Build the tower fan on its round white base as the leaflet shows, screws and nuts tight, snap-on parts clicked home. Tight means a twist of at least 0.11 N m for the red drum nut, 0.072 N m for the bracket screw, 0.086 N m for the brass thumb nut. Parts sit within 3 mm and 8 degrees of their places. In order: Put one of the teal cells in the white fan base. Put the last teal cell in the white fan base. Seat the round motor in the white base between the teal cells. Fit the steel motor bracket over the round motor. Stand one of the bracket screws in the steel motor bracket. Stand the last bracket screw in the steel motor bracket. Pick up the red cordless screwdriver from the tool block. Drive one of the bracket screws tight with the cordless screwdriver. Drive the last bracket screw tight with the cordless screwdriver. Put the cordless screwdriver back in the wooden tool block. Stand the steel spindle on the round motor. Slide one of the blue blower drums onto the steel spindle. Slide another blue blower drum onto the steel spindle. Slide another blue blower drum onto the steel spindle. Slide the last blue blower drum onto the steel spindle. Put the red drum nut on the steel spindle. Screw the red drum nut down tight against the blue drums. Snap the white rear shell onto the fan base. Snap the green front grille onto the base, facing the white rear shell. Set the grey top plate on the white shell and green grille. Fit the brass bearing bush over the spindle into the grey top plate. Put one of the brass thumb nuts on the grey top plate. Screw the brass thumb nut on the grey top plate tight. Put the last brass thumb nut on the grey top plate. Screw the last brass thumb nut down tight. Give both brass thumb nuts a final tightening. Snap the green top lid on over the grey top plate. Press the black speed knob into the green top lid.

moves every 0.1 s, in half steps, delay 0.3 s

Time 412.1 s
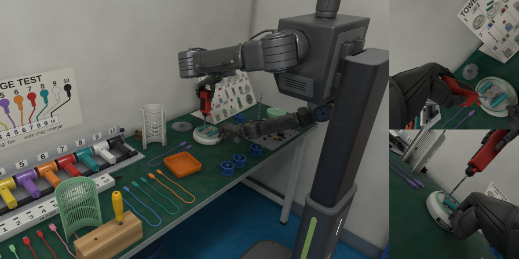C529 R542689570463586535438449560000t517537567i514542605m505537563r491534556l481532550e640631532 L523638577494600494568499427036t511486604i520438605m506438606r490438603l477441592e505575498

Lt503456479i501525492r501506499
R502512500 Lt498458481i502527492m501512496r500504499
hold
hold
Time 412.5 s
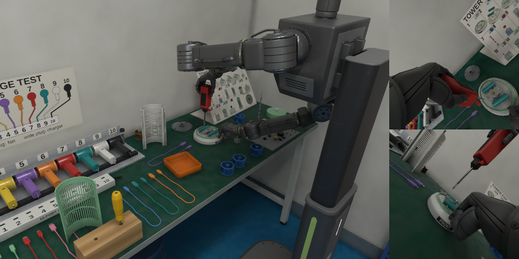C529 R542689570463586535438449560000t517537567i514543605m505537563r491534556l481532550e640631532 L523634577494600494567499426034t521484604i515435605m503438605r490442602l477441592e504571499

Ri501498499
R504502498 L486492482t497458480r500505499e484484484
R511482493 L460478447e457470451
R525460479 L433464416e436460414
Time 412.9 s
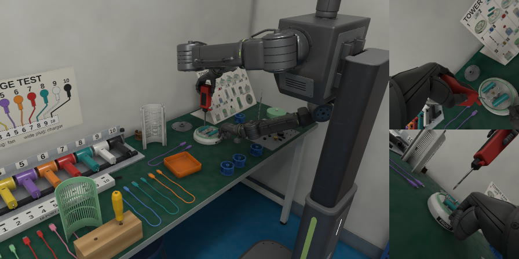C529 R542689570463586535438449560000t517537567i514543605m505537563r491534556l481532550e640631532 L523634577494600493567499426035t521484604i518435605m503438605r489441602l477441592e504571499

R543438459e568496488 L420452394e430458391
R548438451i499501500e568492490 L417448385e436458380
R536458464 L417450383500502502500t497458480r501506498e445458373
L415450387
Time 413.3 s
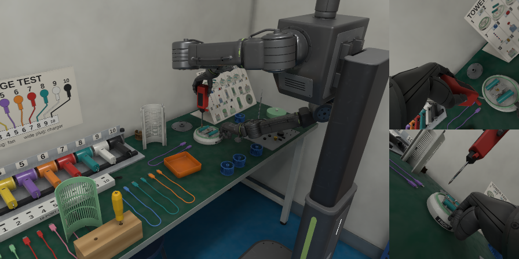C529 R543687569464587534438450560000t517537567i515539604m505537563r491534556l481532550e643631531 L518632571494600493567499426035t519484604i518435605m503438605r489441602l477441592e498568493

L412452389
L412452389
L413452387e489470358
L415450385e500470361
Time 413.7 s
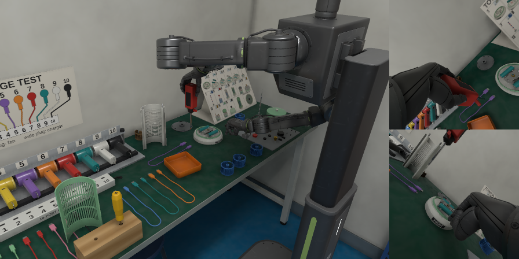C529 R549679563464587535437450560000t517537567i515538604m505537563r491534556l481532550e651630530 L504624553493600494567500426035t517484604i518435605m503437606r490440602l477441592e488561472

L417450385e510472362
L417450387e518480365
L416450389e531486371
L414450389e538490380
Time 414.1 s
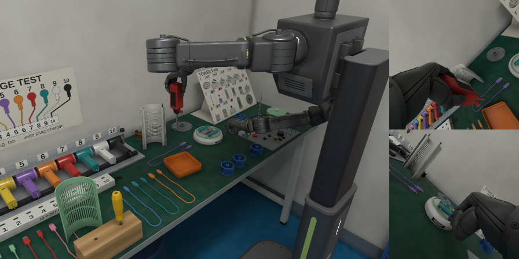C529 R549679563464587535437450560000t517537567i515538604m505537563r491534556l481532550e652630530 L489617535494600494567500425035t516484604i518435605m504437606r490439602l477441592e485557449

L416452389498500500500e545494389
L421458386e549498395
L427470383e552502401
L438486378
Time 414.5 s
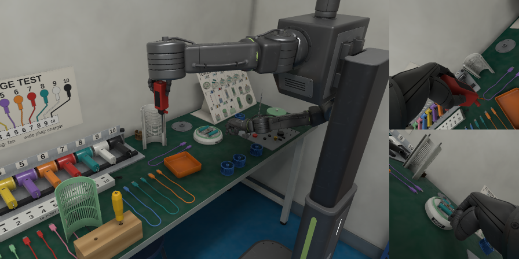C529 R549679563464587535437450560000t517537567i515538604m505537563r491534556l481532550e652630530 L475609517494600494566500425035t516484604i518435605m504437606r490439602l477441592e490554427

L449504371
L460518364
L464528361
L466532361e573516430
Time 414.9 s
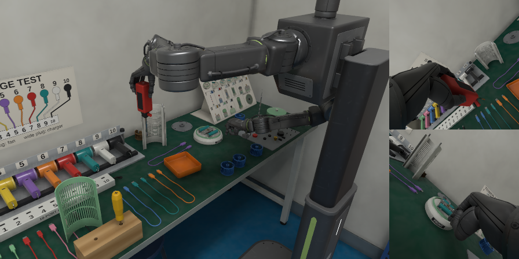C529 R549679563464587535437450560000t517537567i515538604m505537563r491534556l481532550e652630530 L462604498494600494566499425035t516484604i518435605m504437606r490439602l477441592e498554410

L466532361e570516438
L466532361
L466532361
L468534361t501458481m501514495r500507499
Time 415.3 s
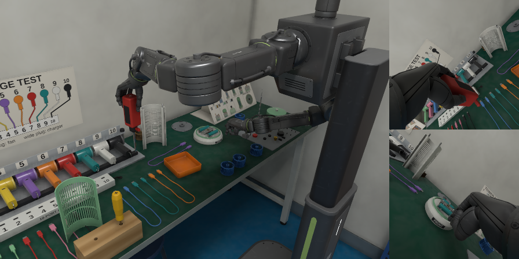C529 R549679563464587535437450560000t517537567i515538604m505537563r491534556l481532550e652630530 L455609476494600494566499425035t516484604i518435605m504437606r490439602l477441592e509556396

L466532361498502502500
L466532361e537514478
L466532359
L468532361
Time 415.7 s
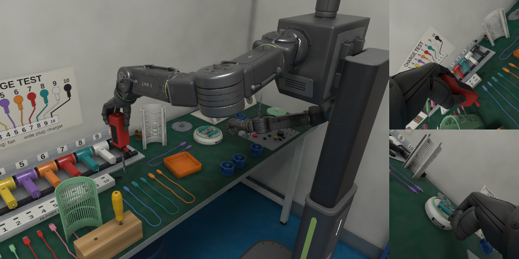C529 R549679563464587535437450560000t517537567i515538604m505537563r491534556l481532550e652630530 L449615454494600494566499425035t516484604i518435605m504437606r490439602l477441592e519557388

L468532361
L468532363
L469534369
L474540392
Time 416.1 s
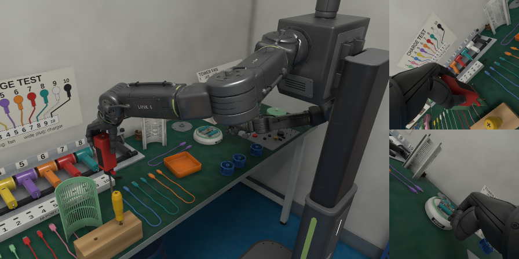C529 R549679563464587535437450560000t517537567i515538604m505537563r491534556l481532550e652630530 L442621431494600493566499425035t516484604i519436606m505437606r490439603l477441592e525560385

L485548426
L493544461
L498528484
hold
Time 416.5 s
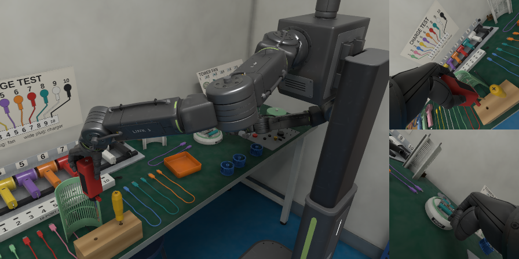C529 R549679563464587535437450560000t517537567i515538604m505537563r491534556l481532550e652630530 L437627410494600494566499425035t516484604i519436606m505437606r490439603l477441592e524563386

hold
Lt502457480i498527491m500513495r500508498
hold
hold
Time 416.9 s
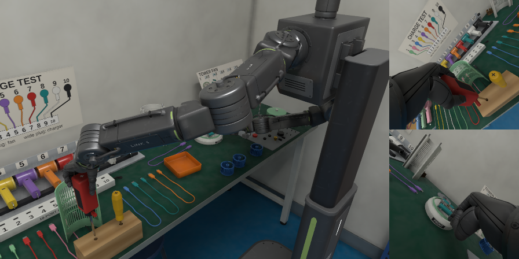C529 R549679563464587535437450560000t517537567i515538604m505537563r491534556l481532550e652630530 L435633404494600493566499424035t516484604i519436606m505437606r490439603l477441592e522565388

hold
R504500500 L506494503
hold
hold
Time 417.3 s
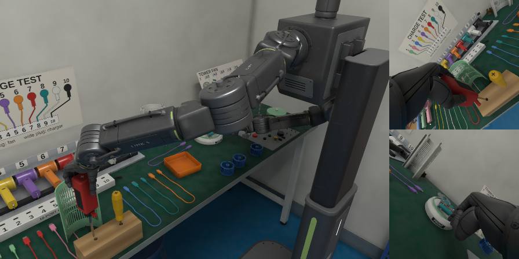C529 R549679563464587535437450560000t517537567i515538604m505537563r491534556l481532550e652630530 L435633404494600493566499425035t518484604i516436605m504437605r489440602l477441592e522565388

L506494501
hold
hold
hold
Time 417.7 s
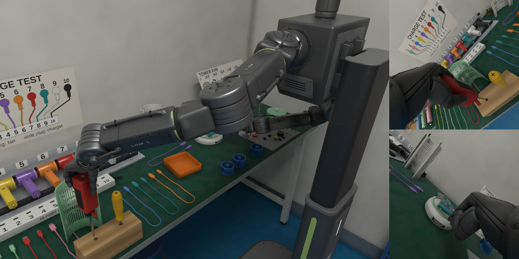C529 R549679563464587535437450560000t517537567i515538604m505537563r491534556l481532550e652630530 L436633405494600493566499425035t518484604i515436605m504438605r489440602l477441592e522565387

L504498502
L504502502
L504506502500500498500t499457480i501526492m500513496
L504506502
L504506502
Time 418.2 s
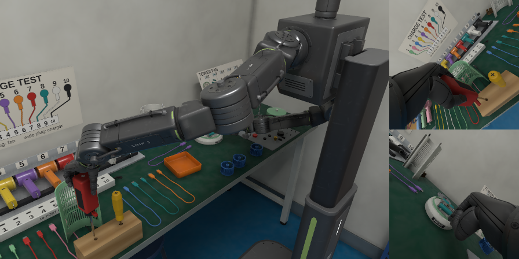C529 R549679563464587535437450560000t517537567i515538604m505537563r491534556l481532550e652630530 L436633405494600493566499425035t518484604i515436605m504438605r489440602l477441592e522565387

L504506500
L504506500
hold
hold
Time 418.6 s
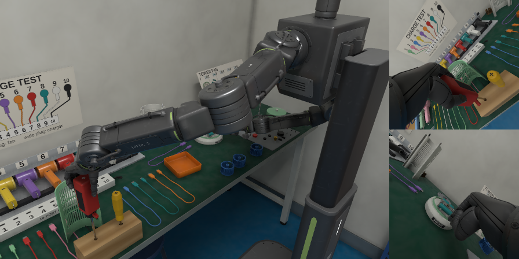C529 R549679563464587535437450560000t517537567i515538604m505537563r491534556l481532550e652630530 L436635405495600493566498425035t517484604i515436605m504438605r489440602l477441592e521565388

hold
L504510500
L504524500
L504536500
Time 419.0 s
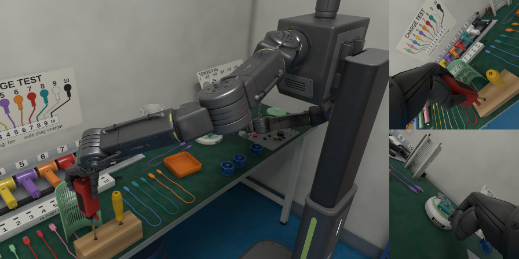C529 R549679563464587535437450560000t517537567i515538604m505537563r491534556l481532550e652630530 L436636405495600493566498425035t517484604i515436605m504438605r489440602l477441592e521566388

L504538500t498457480
L504540500e493528511
L504536500500500502500e501548510
L502530498500502504500e518584514
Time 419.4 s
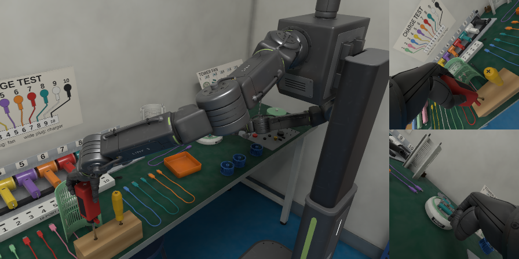C529 R549679563464587535437450560000t517537567i515538604m505537563r491534556l481532550e652630530 L436641405495600493566498425035t517484604i515436605m504438605r489440602l477441592e520567389

L504528500500500502500e525612525
L505528505e519598528
L505524505e507566525
R502500502 Le498528514
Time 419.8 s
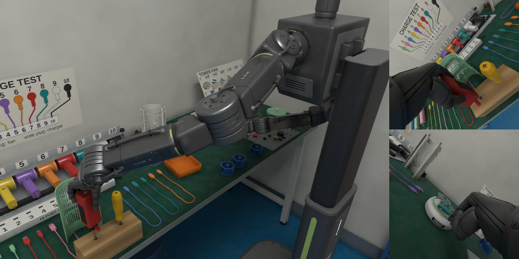C529 R549679563464587535437450560000t517537567i515538604m505537563r491534556l481532550e652630530 L436647404494600493565499424035t516484604i515436605m504437605r489440602l477441592e520574391

L502502502500500500500
hold
hold
hold
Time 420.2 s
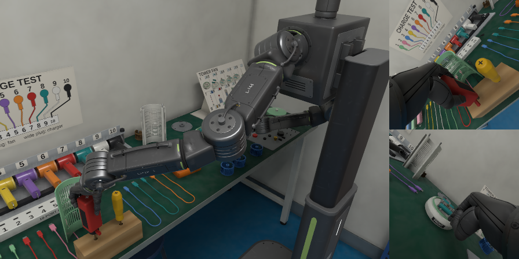C529 R549679563464587535437450560000t517537567i515538604m505537563r491534556l481532550e652630530 L436651405494600493566499425035t516484604i515436605m504437605r489440602l477441592e523586394

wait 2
Rt500500502i499504502
Rt499499515i498516504m500500510
Rt497484532i501533504m499510527
Rt496461533i504537501m499535539l501500500
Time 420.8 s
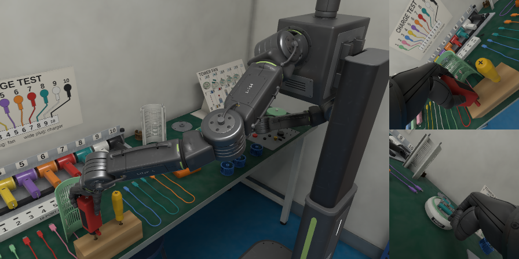C529 R549680563464587535437450560000t517537567i515538604m505537563r491534556l481532550e652630530 L436651405494600493566499424035t516484604i515436605m504437605r489440602l477441592e523586395

Rt497458520i505532497m500546531
Rt498469505i505517497m501537514
Rt499485499i503512497m501522502
Rm501511500
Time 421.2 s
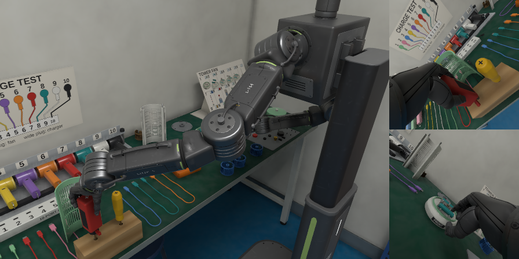C529 R549680563464587535437450560039t514513603i516573608m504557599r491534556l482532550e652630530 L436651405494600493566499424035t516484604i515436605m504437605r489440602l477441592e523586395

Rt500497499
hold
hold
R549490514490522501500t500509501i500494501m500495499 L504498500t498476493i501514497m500507498r500503499
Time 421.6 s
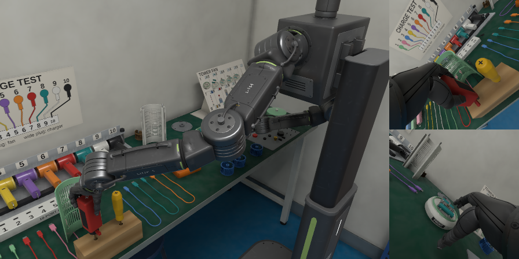C529 R549680563464587535437450560081t512491604i520588605m505588606r491534556l482532550e652630530 L436651405494600493566499424035t516484604i515436605m504437605r489440602l477441592e523586395

R594482525481546504500t500515501i500489501m500489499 Lt500499500i500501500m500501500r500501500
R629476535473562505500t500516501i500488501m500489500 Lt500501500i500499500m500499500r500499500l500499500
R642474539471570505500t500513500i500489499m500487500e569482448 Lt500501500i499498500m500498500r500498500l500498500
R646472541471572505500t500514500i500489500m500488500e562480451 Lt500500499i500498500m500497500r500497500l500497500
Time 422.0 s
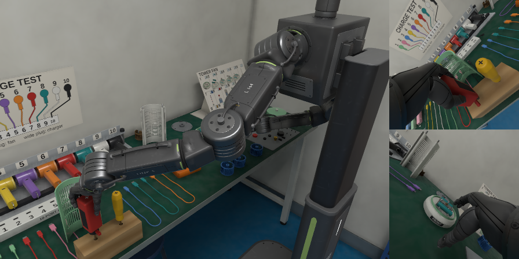C529 R552679564466587534441452565078t513495604i520585605m505586605r491534556l482532550e653629529 L436651405494600493565498424036t516485604i516436605m504437605r489439602l477441592e523586395

R644476545471572505500t500507500i500489500m500488500 Lt500501500i500497500m500497500r500497500l500496500
R634484556471572507500t500506500i500489500m500489500 Lt499509500i501492500m500493500r500492500l500489500
R620494573473572509500t500504500i500495500m500495500 L502494502t498512500i501487500m500488500r500488500l501488500
R600508594474574513500t500503500i500496500m500496500e489504493 L502474502t497509500i502491500m500491500r501489500l501490500
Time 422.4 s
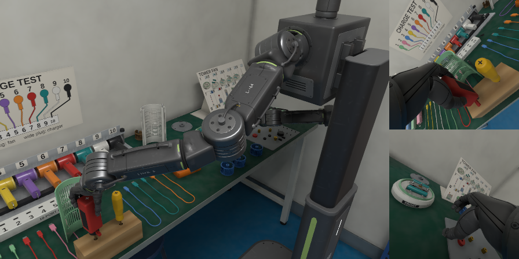C529 R575675570475592530471463588045t513513604i520570605m505570605r491534556l482532550e664627521 L436651405494600493566499424041t516487604i515433605m504434606r489437602l477439592e523586395

R581522614478574518500t500501500m500499500r500500499e466514512 L502448502t498503500i501497500m500496500
R567532629479574522500t500502500i500497500m500498500r500500498l500501499e453520539 L502418500i501502500l500498500
R560536636481574524500t500501500i500499500m500499500r500500499l500501500e447522558 L502404502t499499500i501503500l500498499
R558536638481574524500t500503500i500498500m500498500r500500499l500500499e445518574 L502422502
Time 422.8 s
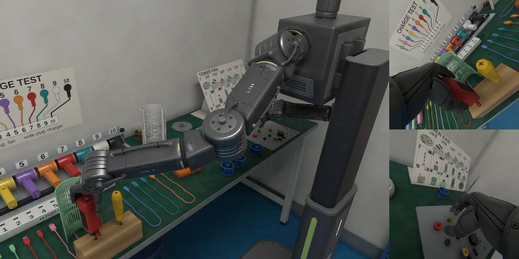C529 R593674582480595525511477597032t513517604i520562605m505562605r491534556l482532550e668625517 L436649405494600493566499424063t514498604i517421606m504424606r489425603l477425592e523586394

R555540633483570524500t500500501i500501500m500499500r500500501l501500501e439516575 Li500501500
R544552608486556518500t500499500e440510563
R531562576490540513500t500499500e448508548 Ll499497499
R519550543495524507500
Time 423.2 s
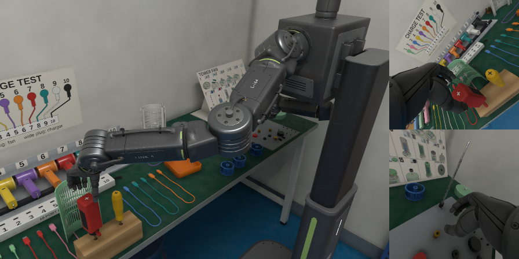C529 R602680601478595523546490588029t513518604i520560605m505561605r491534555l482533550e661628525 L436637405494600493566499425061t513497604i518424606m504424606r490424602l478425592e525581390

R510530519
hold
hold
hold
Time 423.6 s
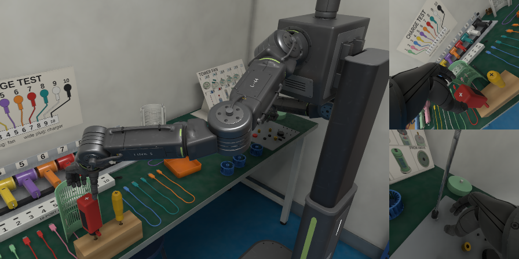C529 R607689615475594523568500573030t513518605i520561605m505560605r491534556l482533550e653629533 L436635405494600493566499424061t513497604i518424605m504424606r490424602l477425592e525580390

hold
R491508511
R478516520e478498530
R471518527e477496544
R470514529500502500500e475494545
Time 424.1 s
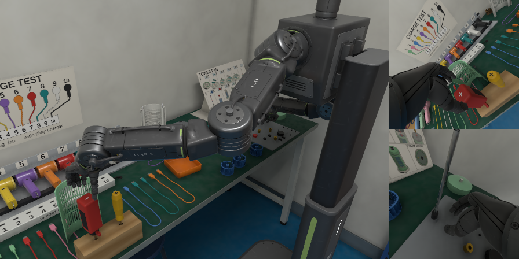C529 R608690616475594523569500572030t513518605i520561605m505560605r491534556l482533550e652629534 L436635405494600493566499424061t513497604i518424605m504424606r490424602l477425592e525580390

R473510527
R479506522
R486502514
hold
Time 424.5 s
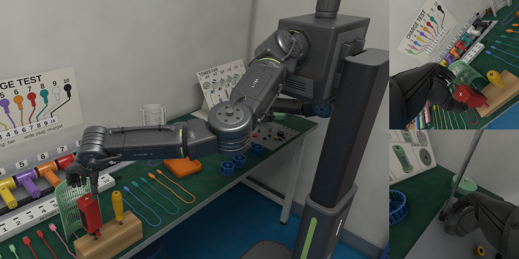C529 R603693619475594523569500572030t513518605i520561605m505560605r491534556l482533550e648629540 L436635405494600493566499424061t513497604i518424605m504424606r490424602l477425592e525580390

hold
Rm500501500
hold
hold
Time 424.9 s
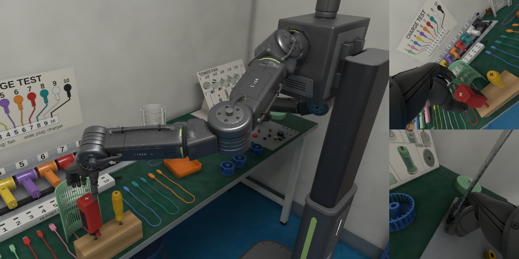C529 R600693622476594523570500572030t513518605i520561605m505560605r491534556l482533550e645629543 L436635405494600493566499424061t513497604i518424605m504424606r490424602l477425592e525580390

Rt500506500i500495500m500496500
hold
Ri500494500m500496500
Rt500505500i500494500m500496500
Rt500504500i500494500m500496500
Rt500505500i500494500m500496500
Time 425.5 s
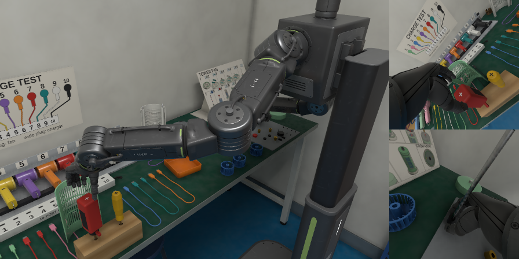C529 R600693622476594523569500572023t513522605i520557606m505558605r491534556l482533550e644629543 L436635405494600493566499424061t513497604i518424605m504424606r490424602l477425592e525580390

Rt500505500i500494500m500496500
Rt500500499i500497500m500496501
Rt500500499i500499499m500496500
Rt500504499i499496499m500500499
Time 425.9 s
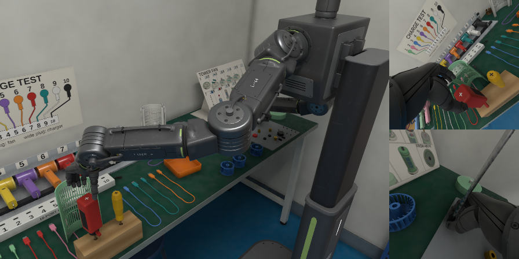C529 R600693622476594523569500572014t513526605i520551606m505554605r491534556l482533550e644629543 L436635405494600493566499424061t513497604i518424605m504424606r490424602l477425592e525580390

Rt501512497i499494498m500498498r500500499l500500499
Rt502518495i498491498m500496498r500500497l500500498
Rt502515495
Rt502513496i498492497m499495498l501500498
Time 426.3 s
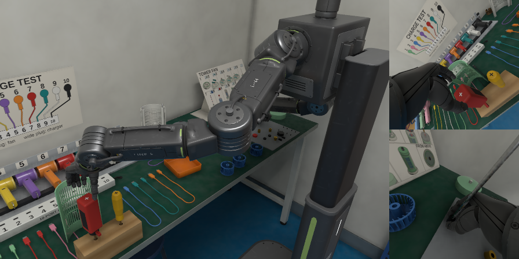C529 R600693622476594523569500572011t512526605i520549606m505550605r491534556l482533550e644629543 L436635405494600493566499424061t513497604i518424605m504424606r490424602l477425592e525580390

Rm499494498r500500498l501500498
Rr500500498
hold
Ri499492497r500500498l500500498
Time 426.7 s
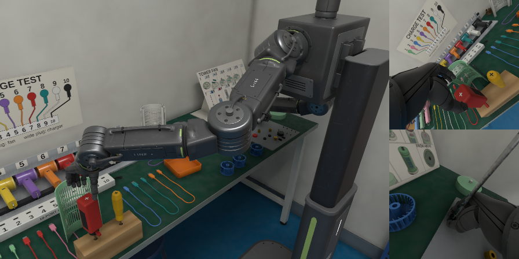C529 R600693622476594523569500572008t512529604i520548606m505551605r491534553l482533548e644629543 L436635405494600493566499424061t513497604i518424605m504424606r490424602l477425592e525580390

hold
hold
Rr500501498l500501498
hold
hold
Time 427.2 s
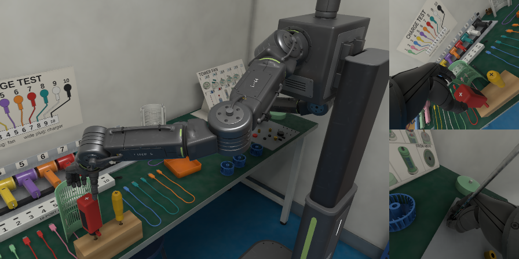C529 R600693622476594523569500572007t512529604i521547606m505550605r492533550l482533545e644629543 L436635405494600493566499424061t513497604i518424605m504424606r490424602l477425592e525580390

hold
Rr500501499l500501499
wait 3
Rm500494497r500501499
hold
hold
R502482500
R502464500500498500500
R493442495500494500500
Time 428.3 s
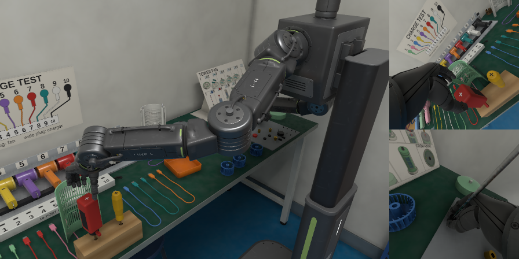C529 R600693622476594523569500572007t512529604i521547606m505550605r492536547l482535543e644629543 L436635405494600493566499424061t513497604i518424605m504424606r490424602l477425592e525580390

R479432487500484500500
R447440470500466498500t502514495i498492497
R417456454500448496500t502516495i498491497m500493497e514500500
R394470443500436496500t502517493i497490496m500492496e505498507
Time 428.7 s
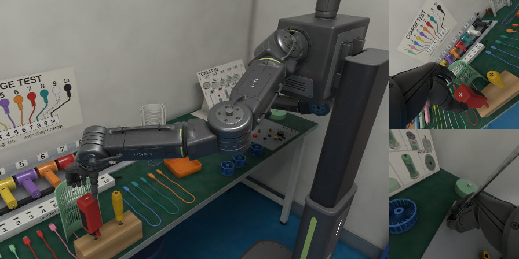C529 R599687622475594523568500573007t513529604i521547606m505550605r492536547l482535543e646629542 L436635405494600493566499424061t513497604i518424605m504424606r490424602l477425592e525580390

R384478438500430496500t502518493e501498512
R381482436498428498500e494496517
R379482435498426498500e485496524
R379482433498426498500e478494530
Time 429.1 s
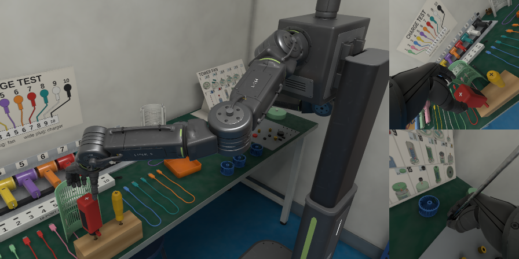C529 R586680615472595516545499589007t512529604i520547606m505550605r492536547l482535543e648629542 L436635405494600493566499424061t513497604i518424605m504424606r490424602l477425592e525580390

R377480435500424496500e470492535
R377480433500424496500e463490540
R377480435500424496500
R377480435498426498500
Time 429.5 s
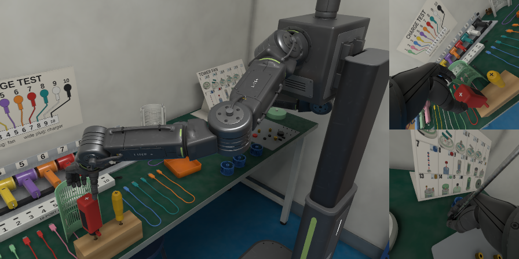C529 R568678605471595505512498599007t512529604i520547606m505550605r492536547l482535543e646628545 L436635405494600493566499424061t513497604i518424605m504424606r490424602l477425592e525580390

R379480435498426498500
R384484438498430498500
R396492445498436498500
R424512461500452498500
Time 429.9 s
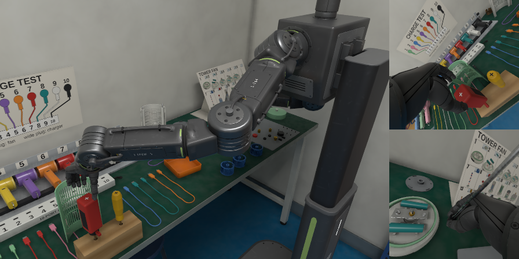C529 R545675593475596492465499594007t512529604i520547606m505550605r492536547l482535543e639626551 L436635405494600493566499424061t513497604i518424605m504424606r490424602l477425592e525580390

R454530477500470500500
R481530490
R495518495
hold
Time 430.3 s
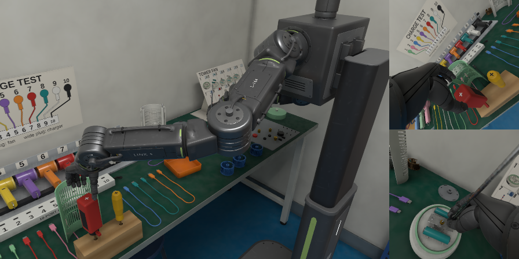C529 R530675584481597484437500578007t512529604i520547606m505550605r492536547l482535543e628623557 L436635405494600493566499424061t513497604i518424605m504424606r490424602l477425592e525580390

hold
R502500500
hold
R502502502
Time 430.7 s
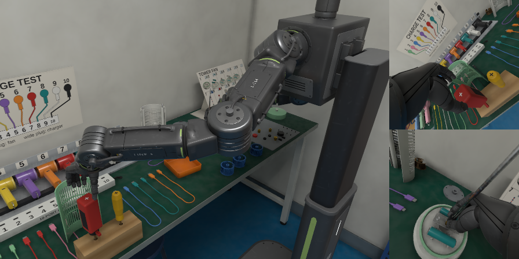C529 R528678583481597483434500575007t512529604i520547606m505550605r492536547l482535543e625623557 L436635405494600493566499424061t513497604i518424605m504424606r490424602l477425592e525580390

R502506502502502500500
R502508502
R502510502
R502510500
R502510500
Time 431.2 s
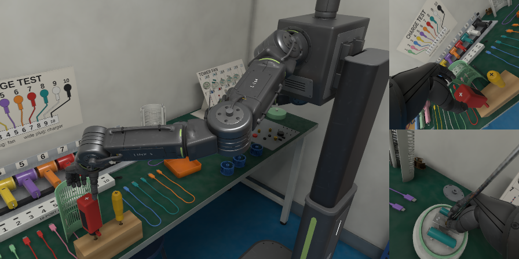C529 R528679584481597484434499575007t512529604i520547606m505550605r492536547l482535543e625623557 L436635405494600493566499424061t513497604i518424605m504424606r490424602l477425592e525580390

R502508500
hold
R504502500t503517494
Rt502512496i499493497m500494497
